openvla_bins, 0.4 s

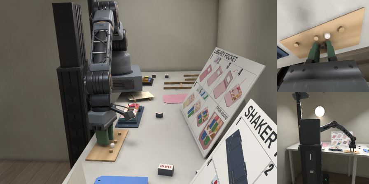R -108 151 833, 6 96 28, -32 28 -90, 24. Base. Camera 401, -5 -96 -28

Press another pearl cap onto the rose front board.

128 131 129 128 128 128 65 128 128 128
